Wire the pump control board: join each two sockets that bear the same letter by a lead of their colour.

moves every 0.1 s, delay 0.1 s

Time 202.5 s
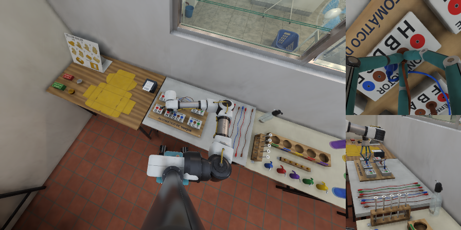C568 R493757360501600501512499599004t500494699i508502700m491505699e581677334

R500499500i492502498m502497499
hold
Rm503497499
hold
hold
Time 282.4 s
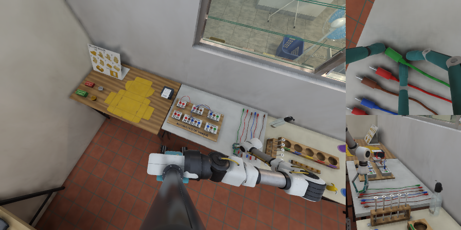C568 R645799282499600496539504592028t500460700i510506700m491505700e641650231

Rt500500499
hold
Rt500499499
Rt500499499
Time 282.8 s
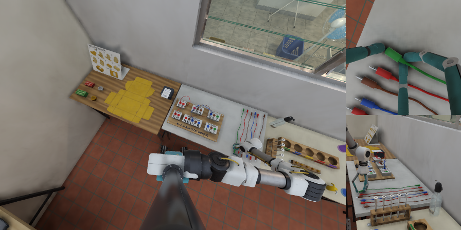C568 R645799282499600496539504592023t500460699i506504700m494503700e641650231

hold
Rt500501500
Rt500501501
hold
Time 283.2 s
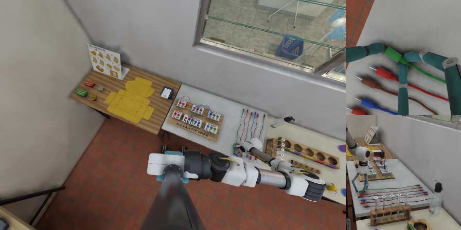C568 R645799282499600496539504592024t500459699i506504700m494503700e641650231

hold
hold
R500498502493500503500
R501498503486500506500t500501500
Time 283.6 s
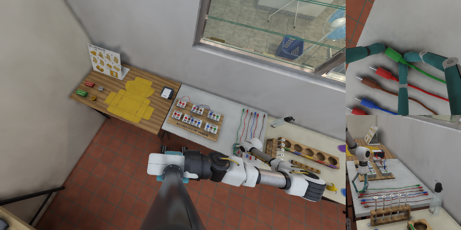C568 R645799282499600496539504592024t500460699i506504700m494503700e641650231

R501498506480500508500
R500498506478500510500
R499497506477500510500i499499499
R499497506477500510500t500499500
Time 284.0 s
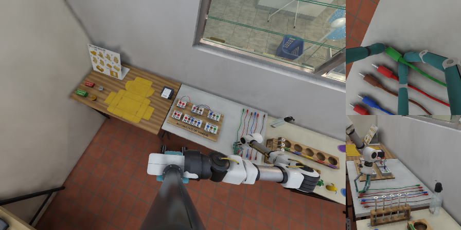C568 R646799281491597478538524589023t500460700i506504700m494503700e642655240

R499498506477500510500e496529560
R500499505477500510500
R500499505477500510500
R500499505478500509500
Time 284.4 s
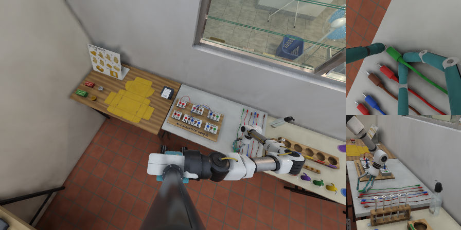C568 R645799281480587454534550580023t500460699i505503699m494503700e642664257

R499498503484500506500
R498498501491500503500
hold
hold
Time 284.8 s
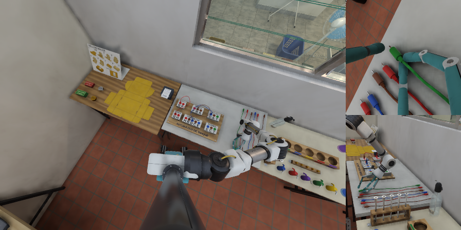C568 R645798281474574438529567568023t500460699i505503699m494503700e637672272

hold
hold
hold
hold
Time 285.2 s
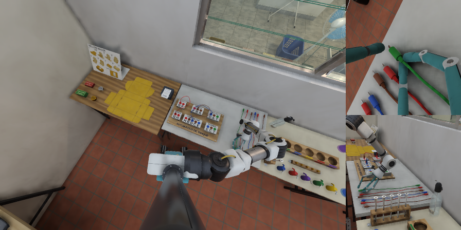C568 R645798281474573437529568567023t500460699i505503699m494503700e637673273

Rt500505500
Rt500502501
Rt500502501
Rt500503501
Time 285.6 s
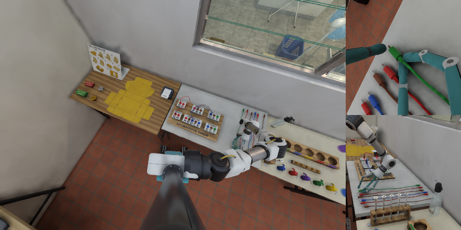C568 R645798281474573437529568567021t500463700i505503699m494503700e637673273

hold
Rt500504500
Rt500505500
Rt500505500
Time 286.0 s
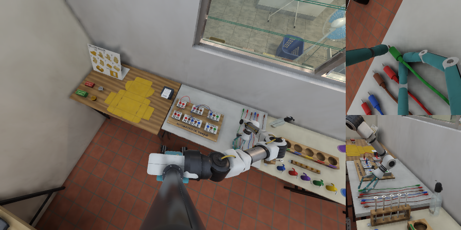C568 R645798281474573437529568567019t500466701i505503699m494503700e637673273

Rt500505500
Rt500505500
Rt500505500
Rt500505500
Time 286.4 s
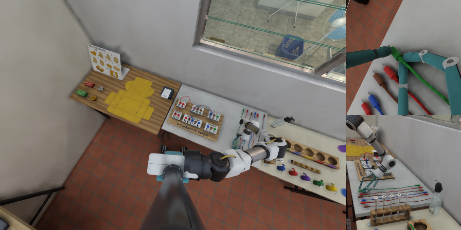C568 R645798281474573437529568567014t500473701i505503699m494503700e637673273

Rt500505500
Rt500505500
Rt500505499
Rt500506499m501500499
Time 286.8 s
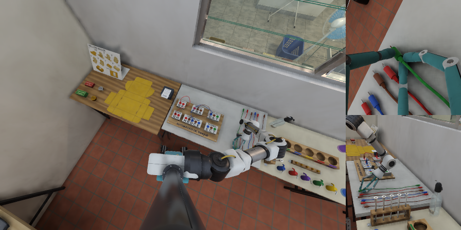C568 R645798281474573437529568567010t500479701i505503699m494503700e637673273

R498497499t500506499m502500499
Rm502499498
Rt500504500m503498498
Rt500505500i500499500m503496498
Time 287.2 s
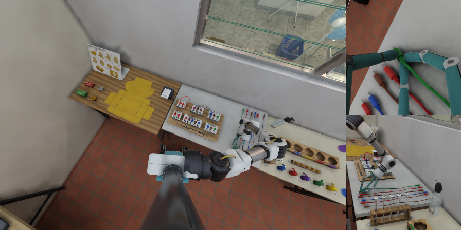C568 R645798281474573437529568567007t500484700i506504699m494505699e637673273

Ri499498500m503495499
Rt500507498m502494500
Rt500508498i498496500m500494501
R499493499
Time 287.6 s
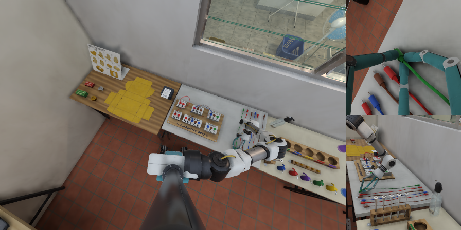C568 R645798282474573437529568567007t500485701i506504700m494504700e637673273

R499484499
R499470499
R498455498
R498454498
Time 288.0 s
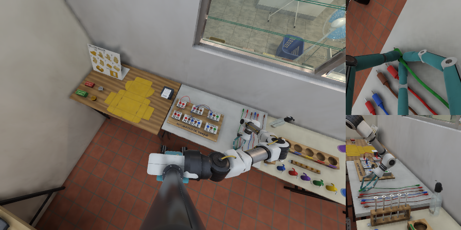C568 R645794281474573437529568567006t500487701i506502701m492504702e638670270

R498467498
hold
hold
hold
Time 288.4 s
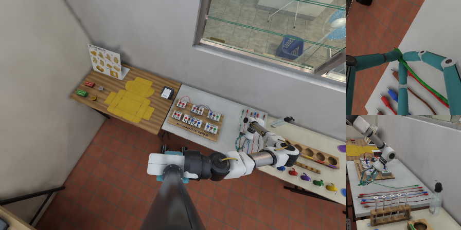C568 R645783282474574438529568568006t500487701i506502701m492504702e641665263

hold
R500484502502496500500
R500471505505490499500
R500459508509483497500
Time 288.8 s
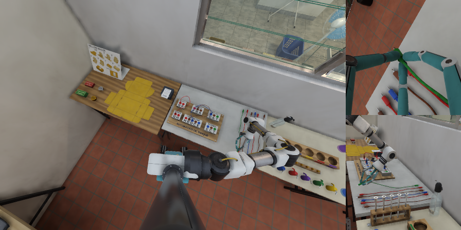C568 R645782282474574437528568568006t500487701i506502701m492504702e641664263

R499456507512477497500
R499454507514473497500
R499455507515472498500
R498455509516471500500e498486455
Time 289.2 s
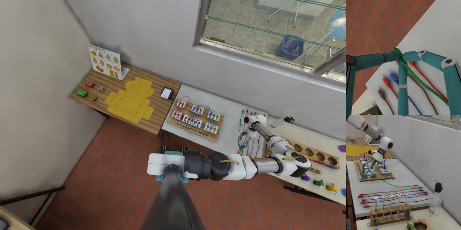C568 R647770285490581443513558580006t500487701i506502701m491504702e642657250

R496456510516471501500e496489456
R493457512515471502500
R489459513515471503500
R485463516515471505500e494497466
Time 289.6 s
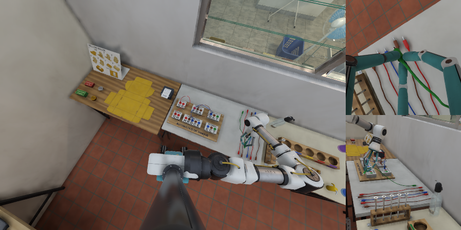C568 R647756289507591458484542589006t500487701i506502701m491504702e642652235

R481467518514471506500
R477473521514471508500
R473478522513471509500
R470484523512471510500
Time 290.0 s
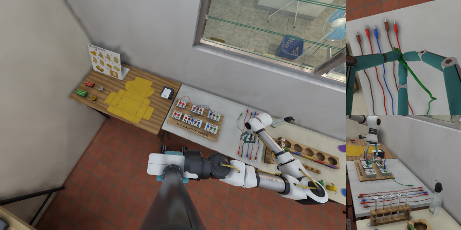C568 R642746297511597477453526584006t500487701i506502701m491504702e640651224

R469488523512471511500
R468492523511471512500
R468495524510471513500
R467496524509471513500e502505502
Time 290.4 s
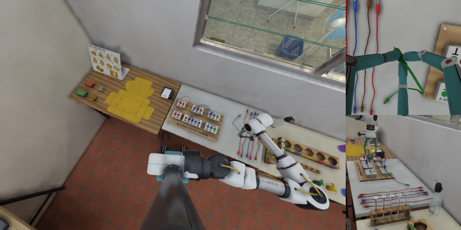C568 R632742305505600493425508566006t500487701i506502701m491504702e639651221

R468497525508471514500e503506508
R468498525507472515500e504506514
R468499525505472515500
R468501526504471516500
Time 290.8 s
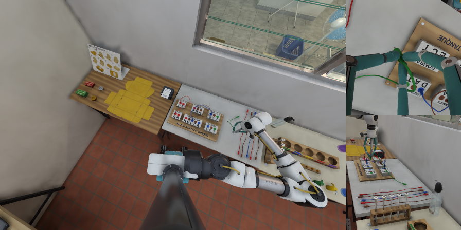C568 R621741314490599501408490538006t500487701i506502701m491504702e639653223

R468504527503471516500
R468511527502471516500
R469520526501473515500
R472535523500480511500
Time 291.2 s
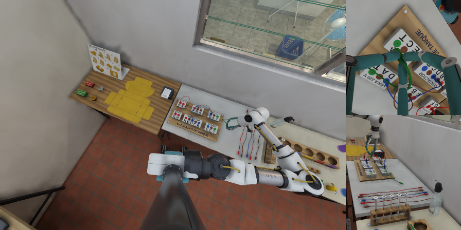C568 R610743323472596498404472506006t500487701i506502701m491504702e642653235

R476549518500488507500
R483558510
R490559504501498501500
R496553500
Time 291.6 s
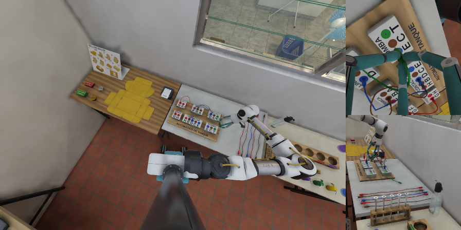C568 R601757329463592491408462489006t500487701i506502701m491504702e643655250

R498544499
R500527499
R499513499
hold
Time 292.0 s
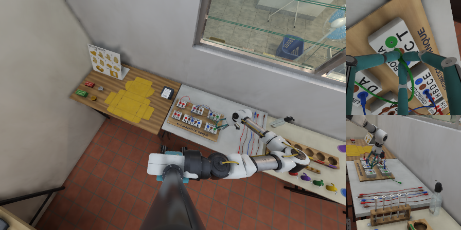C568 R600773329462592492408462488006t500487701i506502701m491504702e642658257

hold
hold
R498500498
R499502497501500500500
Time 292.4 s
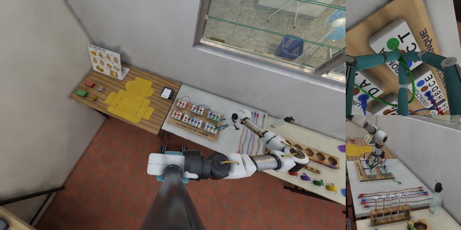C568 R600774329463592492408462488006t500487701i506502701m491504702e642658257

R499503497502500500500
R500504497502500501500
R499504497
R499504498
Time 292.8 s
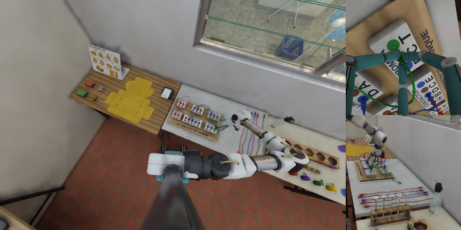C568 R600776329462592494409462488006t500487701i506502701m491504702e642659257

R498504499
R498503500
R497503500
R497502500
